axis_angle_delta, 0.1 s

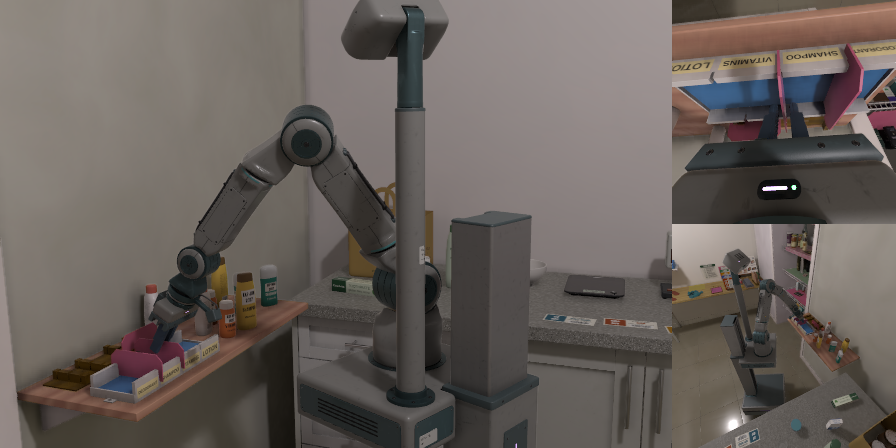R 448 362 993, 46 20 -87, -40 91 0, 16. Base. Camera -866 1088 1501, 71 -68 -17, -69 -72 -2

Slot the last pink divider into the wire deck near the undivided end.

position: 0.0 0.0 0.0
